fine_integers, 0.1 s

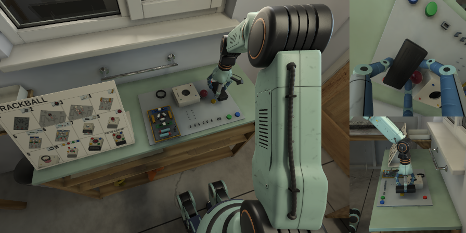R 518 -187 78, 0 0 -100, -2 100 0, 59, tips 0 -43 147, 30 18 146, -29 18 146. Base. Head -17 57. Camera 46 189 698, 52 -16 -84, -30 -95 0
51801,-18734,7785,255,-31403,31,5874,0,-4258,14685,2970,1842,14580,-2935,1829,14568,0,0,0,-3014,9987

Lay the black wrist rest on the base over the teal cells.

49850,-13519,8885,-3836,-31083,-13,4353,0,-2759,14386,2873,844,14480,-2834,833,14468,5,2,0,-3014,9983
